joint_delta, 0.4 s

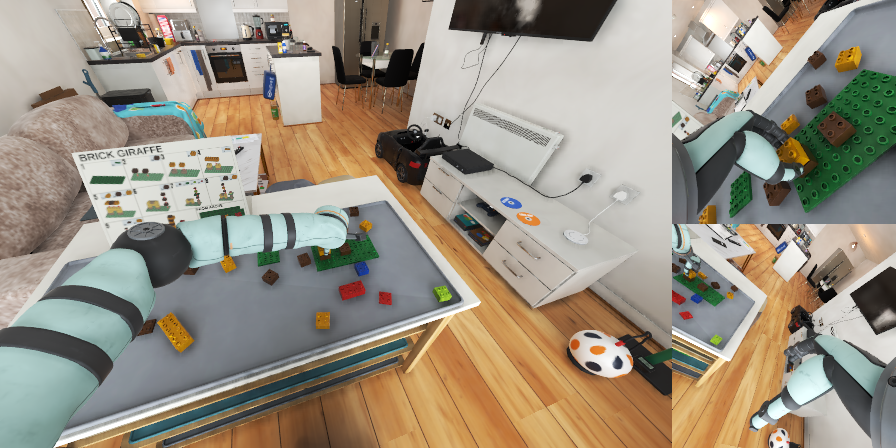R joints -65 82 111 122 139 -98 49, 308 -439 383, 0 0 -100, 100 0 0, 81, tips 13 -10 103, 18 89 104, 3 90 105. L joints 90 27 -84 75 72 -90 121, 625 32 51, 1 2 -100, -96 -30 -2, 27, tips 13 -20 105, 18 -59 106, 3 -60 105. Torso joints 184. Base. Head 0 31. Camera 188 -2 552, 73 0 -68, 0 -100 0

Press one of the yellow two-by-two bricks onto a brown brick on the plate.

R500501499499499500500500 L496497499496495504499483t505462482i499526489m501514495 B500500500
